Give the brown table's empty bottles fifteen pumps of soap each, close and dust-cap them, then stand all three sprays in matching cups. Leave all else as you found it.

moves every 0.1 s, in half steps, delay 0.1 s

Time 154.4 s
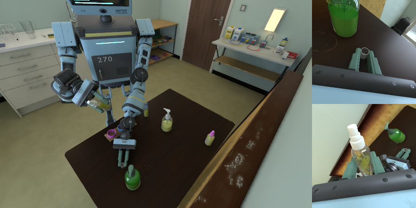C541 R457603364583534457447569452033e377640428 L472678337499550413400500501019e483618454

hold
hold
hold
hold
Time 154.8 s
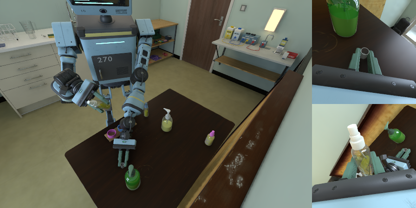C541 R457603364583534457447569452033e377640428 L472678337499550413400500501019e483618454

hold
hold
hold
hold
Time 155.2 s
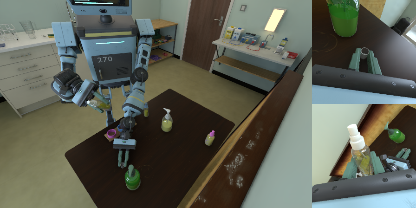C541 R457603364583534457447569452033e377640428 L472678337499550413400500501019e483618454

hold
hold
L500492497
R500498500 L500480497
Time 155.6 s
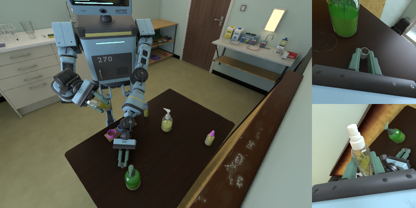C541 R457603364583534457447569452033e377640428 L472678337499550413400500501019e484618454

R499496496 L500462497502498506500
R499492491500502500500 L502442499502498513500
R497482482499504498500 L501418494503496528500
R496474474498504497500 L502402493503492542500
